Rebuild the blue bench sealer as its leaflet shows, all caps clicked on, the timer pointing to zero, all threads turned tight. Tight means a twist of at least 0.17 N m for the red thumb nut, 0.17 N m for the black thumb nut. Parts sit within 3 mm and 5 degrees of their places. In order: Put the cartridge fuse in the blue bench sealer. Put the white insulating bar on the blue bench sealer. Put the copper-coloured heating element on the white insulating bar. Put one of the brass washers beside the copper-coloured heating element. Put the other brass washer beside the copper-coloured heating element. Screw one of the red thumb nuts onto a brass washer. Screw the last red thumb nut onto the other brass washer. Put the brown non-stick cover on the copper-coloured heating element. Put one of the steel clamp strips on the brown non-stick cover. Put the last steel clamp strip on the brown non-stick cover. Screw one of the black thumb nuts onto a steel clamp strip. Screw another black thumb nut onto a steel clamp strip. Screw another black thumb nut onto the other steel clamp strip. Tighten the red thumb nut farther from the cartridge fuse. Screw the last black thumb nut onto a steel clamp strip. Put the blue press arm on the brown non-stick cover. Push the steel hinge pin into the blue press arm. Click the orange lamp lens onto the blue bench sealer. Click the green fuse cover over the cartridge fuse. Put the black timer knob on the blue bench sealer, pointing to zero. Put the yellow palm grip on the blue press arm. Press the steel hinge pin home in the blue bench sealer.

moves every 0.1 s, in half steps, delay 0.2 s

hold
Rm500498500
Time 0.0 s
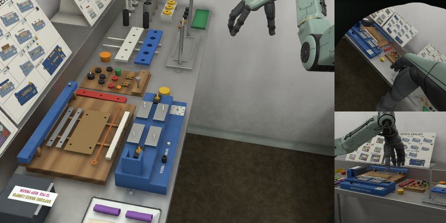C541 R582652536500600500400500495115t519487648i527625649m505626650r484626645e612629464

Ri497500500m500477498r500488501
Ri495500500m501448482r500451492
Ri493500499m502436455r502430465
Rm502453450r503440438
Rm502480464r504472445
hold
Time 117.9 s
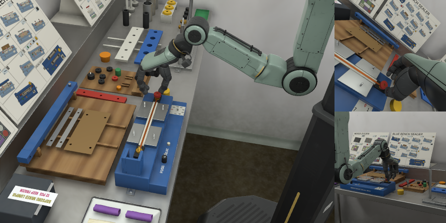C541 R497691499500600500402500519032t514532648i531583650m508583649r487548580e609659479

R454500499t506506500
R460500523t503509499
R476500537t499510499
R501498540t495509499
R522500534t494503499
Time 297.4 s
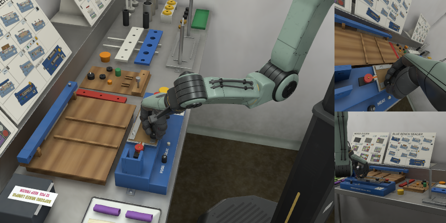C541 R499691446499600500447499585011t514538648i530570649m508567648r487552568e588657469

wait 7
Rt511515496i499493497m499495498
Rt500501500i500499500m500499500
Rt500499500i500501500m500501500
hold
Rt502500500i500502500m500501500
Rt503500500i500502500m500502500
Rt503496500i500505500m501506500r500500501
Rt507493500i500509500m501514500r500498505
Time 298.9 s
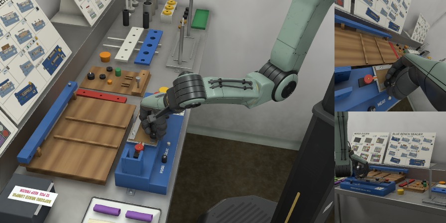C541 R498691446499600500447499585015t511535648i530571649m508568648r487552568e588657468

Rt509493501i500508501m500516501r500497508
Rt506497501m500509501r500497508
Rt502501501m500501501r500499506
Ri500501500r500500504
hold
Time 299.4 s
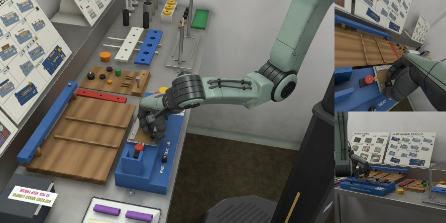C541 R498691446499600500447499585036t520528649i530581650m508584649r487548576e587657468

hold
R500500498i500501500m500501500
R498498498
R498486498
R500474500500498498500
R502472500500488498500
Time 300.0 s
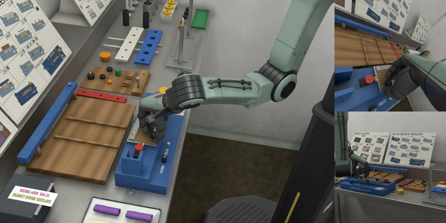C541 R498691446500600500447500585034t520530649i530582650m509583650r487549579e587657468

R500478502500476500500
R500484502500468500500
R500486504500470500500
R494492519500482500500
R484500538
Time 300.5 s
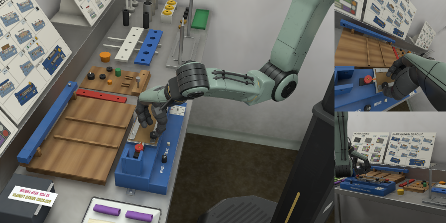C541 R498685446500600500434500575034t520530649i530582650m509583650r487549579e588657469

R473506559
R466508576
R464510589500500502500
R461512597
R459514597
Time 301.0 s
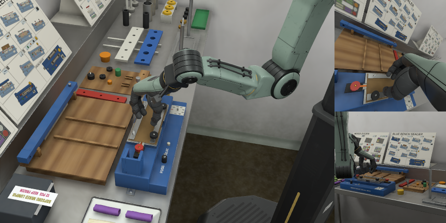C541 R492685458501600500428501570034t520530649i530582650m509583650r487549579e590658473

R459514595
R459516595
R460516593500496502500
R466514586502484502500
R469512578502472502500
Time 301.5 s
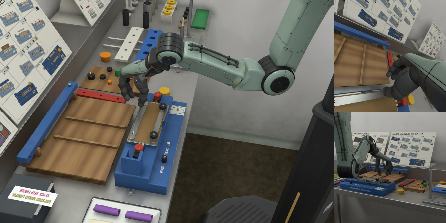C541 R482689485501600499428501569034t520530649i530582650m509583650r487549579e587657477

R470512572500466502500
R470514572500466502500
R468512572502466502500
R468512572502464502500
R470512572500464502500
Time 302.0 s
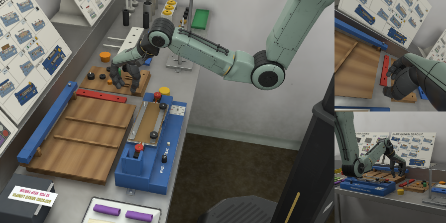C541 R473693507501600499413501549034t520530649i530583650m509583650r487549579e583657483

R470512572500464502500
R468510572500464502500
R470510572500466502500
R470510572500466502500
R470512572500464502500
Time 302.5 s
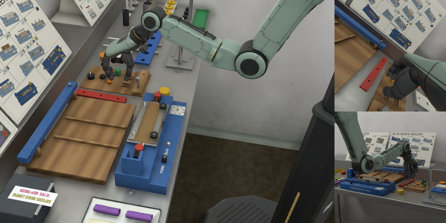C541 R465696527501600500401501516034t520530649i530582650m509583650r487549579e573653493

R470510572500464500500
R471508568500468500500
R473506561500470502500
R476504555500474502500
R480502551500476500500
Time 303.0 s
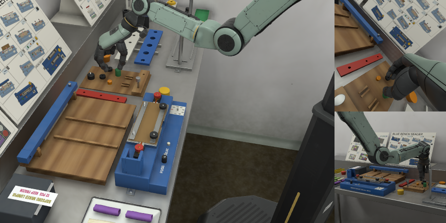C541 R456699546501600500401501483034t520530649i530583650m509583650r487549579e557642510

R483502542500478500500
R484500538500482502500
R491500525502490502500
R497498508502496500500
hold
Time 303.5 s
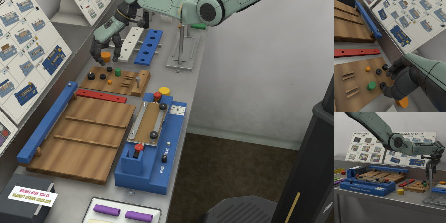C541 R451700559500600499408500461034t520530649i530582650m509583650r487549579e544625526

hold
R504516496
R505530491
R507536491
R505532493
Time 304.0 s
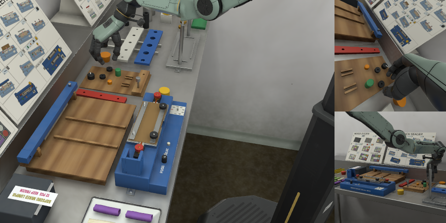C541 R451701560500600500409500459034t520530649i530583650m509583650r487549579e543623527

R502524496
R500516498
R500510500
hold
hold
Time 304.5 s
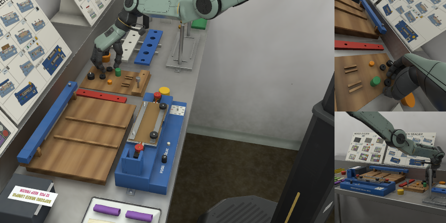C541 R452709559500600500409500459034t520530649i530583650m509583650r487549579e542622527

Rt499503500i500498500m500498500
Rt500506500i500495500m500495500
hold
Rt500507499i500495500m500495500
Rt500507499i500495500m500495500
Ri500495500m500495500
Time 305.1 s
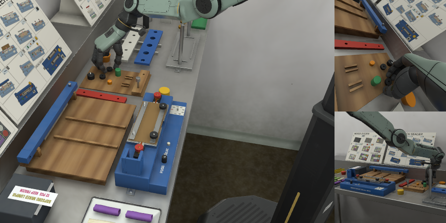C541 R452709559500600500409501459027t520533649i530578650m509579650r487549579e541622527

Rt500505500i500495500m500495500
Rt499500500i500494500m500495500
Rt500504499i500498499m499499499
Rt501510497i499497498m499497498r500500498
Rt501517495i499495498m499495497r500500496
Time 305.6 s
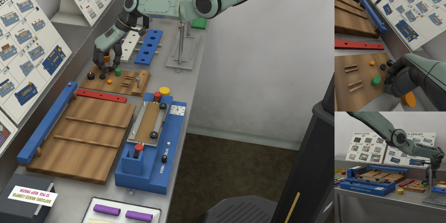C541 R452709559500600500409501459018t520536649i531573651m509573650r487549579e541622527

Rt501517495i499494498
R500498500i499492498m500494498r500500497
R500492500t502514496r500500497
R500482500i498491497r500500497
R502476496r500500497
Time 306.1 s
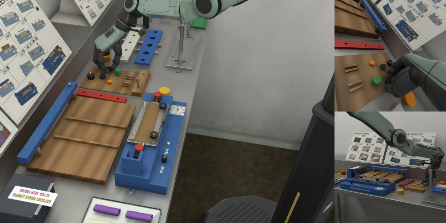C541 R452709559500600500409500459014t519540648i531573650m508572649r487549575e542622527

R503474492r500501497
R512474479t502511497i499492498m500497499r500501497
R516474466t503513496i499491497m500496498r500501497
R523476455i498491497
R528476446r500501498
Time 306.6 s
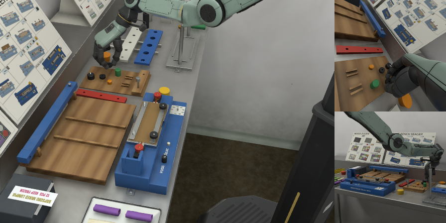C541 R453703557500600500409500460013t519540648i531573650m508571649r487550570e546629523

R533476438r500502499
R536476429
R541478421
R545480414498492500500
R545480414498482498500
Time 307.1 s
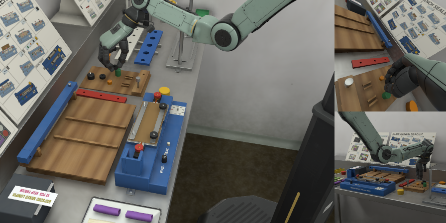C541 R461696541500600501409500460013t519540648i531573650m508570648r487552568e558643510

R543482417498472498500
R541484417498466498500
R543486417498464498500
R543486419498464498500
R541486419498464498500i498489496m500498499
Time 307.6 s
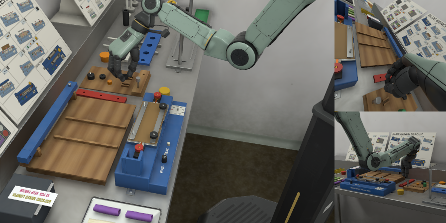C541 R473691518499600501418500443012t519540648i531573650m508570648r487552568e569651499

R541488419498464498500
R541490419498466498500
R540492423498466498500
R535492434498470498500
R526496449498478498500
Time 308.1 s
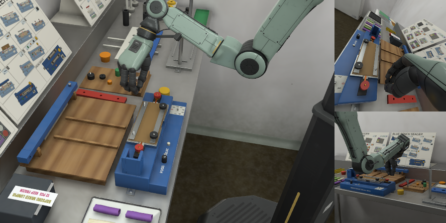C541 R484687495500600501440500420012t519540648i530573650m508570648r487552568e575654492

R514500468498486498500
R506500485t503511497i499490497m500499500
R502500498500498500500t503508498i499491497m500501501
hold
hold
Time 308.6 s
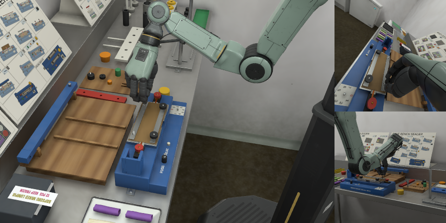C541 R490686483500600500456500410012t519540648i530573650m508570648r487552568e577655488

R498504500m500499500
R498512502
R500514502
R500512502
R500508500
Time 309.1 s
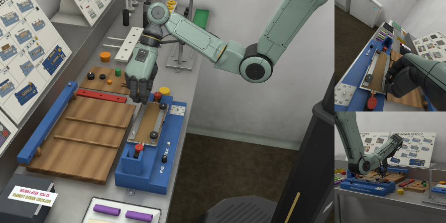C541 R490687483500600500456500410014t520539648i531573650m508571649r487552568e577655488

hold
hold
hold
R500504500
R500508500
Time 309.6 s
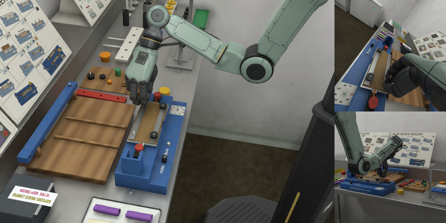C541 R490689483500600500456500410014t520539648i531573650m508572650r487552568e577655488

R500510500
R500508500500506500500
R500504502500532500500
R500504502500560500500t501512497m500498499
R500504500500574500500t501513496i498491497m500497499
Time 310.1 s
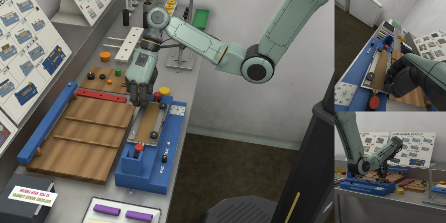C541 R490691483500600500454500411014t520539648i531573650m508571649r487552568e578655488

R500504500500576500500t501514496i498490497
R500504500500574502500
R500502500502570502500m500496499
R500502502502546502500
R498502502500518502500
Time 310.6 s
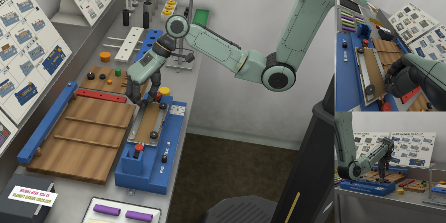C541 R490691483500600499410500456014t520539648i531572650m508571649r487552568e595658482

hold
hold
R482502480t502509498i498494498m500498499
R465500462t500501500i500499500m500499500
R453500461t501503499i501504501m500502501
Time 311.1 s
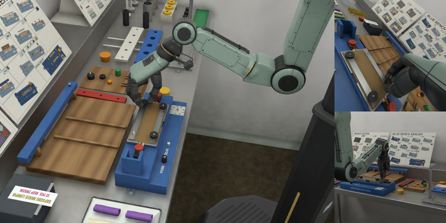C541 R490691483500600500403499476014t520539648i531572650m508571649r487552568e599659480

R443502476500500500500m500503500
R446500502t497509498i500504500m500503500
R463500526t497502499i500503500m500503500r500500501
R490498537t500496500i500506500m500507500r500498505
R512496539t500492500i500509500m500510500r500497508
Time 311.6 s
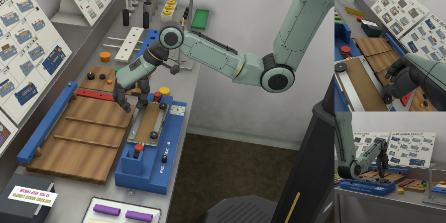C541 R479691477501600500403501476017t520537648i531573650m508572649r487552568e589658481

R527498527r500497508
R536502512r500499506
R540502493r500500504
R535502476t502495501
R518502462t505494502
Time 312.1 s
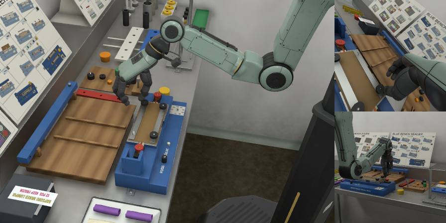C541 R481690485500600500403500476030t518533648i531582649m508582649r487549576e591658482

R497500456t508498501
R472500463t508502501
R455500479t506506500
R454500503t502509499
R465498524t499509499
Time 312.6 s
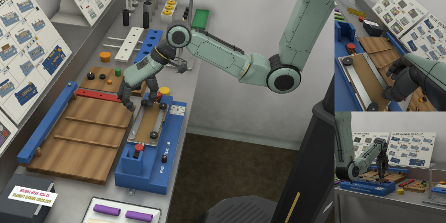C541 R485691478500600500403500476043t521521650i531583649m508583649r487549579e594658481

R486498538t496506499
R509500539t496503499
R527500527t496501499
R540500512
R540500493t499496500
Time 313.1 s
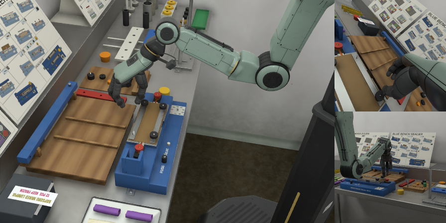C541 R479691484500600500403500476030t522533648i531583649m508583649r487549579e588658482

R534502478t501493501
R516502462t505492502
R497500454t509495502
R472500463t511501501
R455500479t509506500
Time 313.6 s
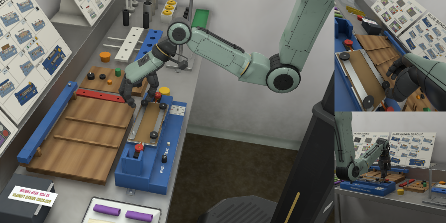C541 R487691482500600500403500476038t512526648i531583649m508583649r487549579e596659481

R452500503t504510499
R462498522t499510499
R484498536t496508499
R507498540t495503500
R527498529t496499500
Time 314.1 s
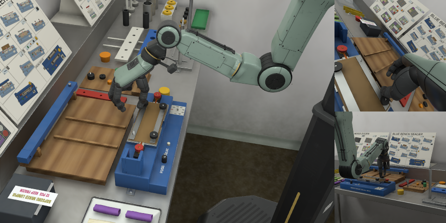C541 R478691479501600500403501476035t525529649i531583649m508583649r487549579e588658482

R540500512t497497500
R540502493t499494501
R533502476t501492501
R518502462t504492502
R495500456t507497501
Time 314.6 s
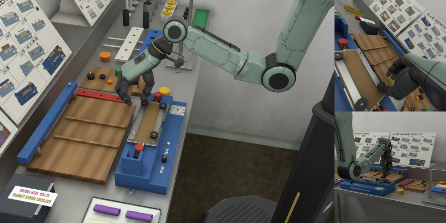C541 R484691486500600500403500476029t517535647i531583649m508583649r487549579e594658482

R472498463t507501500
R455500479t506506500
R452500503t503509499
R463498524t499510499
R484498538t495508499
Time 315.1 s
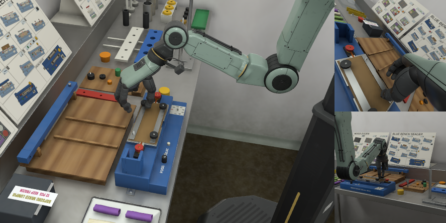C541 R484691477501600500403501476044t522520650i531583649m508583649r487549579e592658481

R507500540t494504499
R527500529t496499500
R538498514
R540500493t499494501
R534502478t501492501
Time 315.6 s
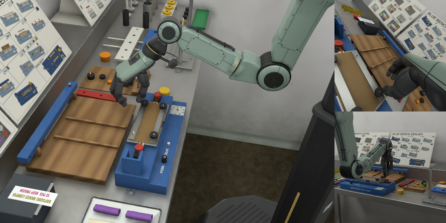C541 R481691485500600500403500476029t519535648i531583649m508583649r487549579e590658482

R522502479t504492501
Rt507496501
Rt506499501
Rt503501500
Rt501503500
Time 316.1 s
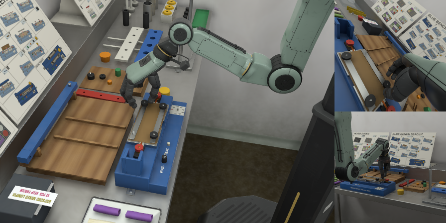C541 R488691483500600500403500476038t517526649i531583649m508583649r487549579e597659481

hold
R497498490t499504500
R491500473t499504499
R478500466t500506499
R463500474
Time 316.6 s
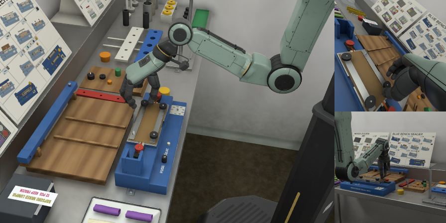C541 R487691482500600500403500476039t520525649i531583649m508583649r487549579e596659481

R455498493t500511499
R458500517t498512498
R474500535t497507499
R497498541t499500500
R520498534t499496501
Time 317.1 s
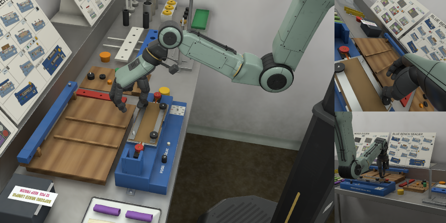C541 R479691478501600500403501476032t521532648i531583649m508583649r487549579e589658481

R537500522
R541500503t500497500
R536502484t501495500
R525502469
R507500457t507496501
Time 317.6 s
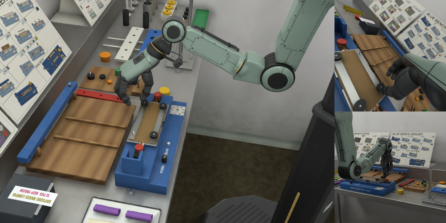C541 R484691486500600500403500476031t516533648i531583649m508583649r487549579e593658482

R483500458t509500501
R463500472t509505500
R453500493t505509500
R455500515t500510499
R473498531t497509499
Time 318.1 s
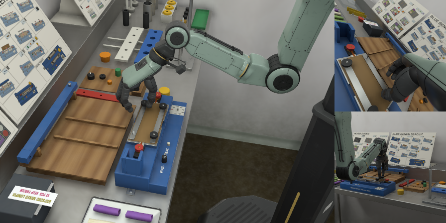C541 R485691478500600500403500476043t521520649i531583649m508583649r487549579e593658481

R496498539t496504499
R520500534t497499500
R535500522t497497500
R541500503
R538500484t500494501
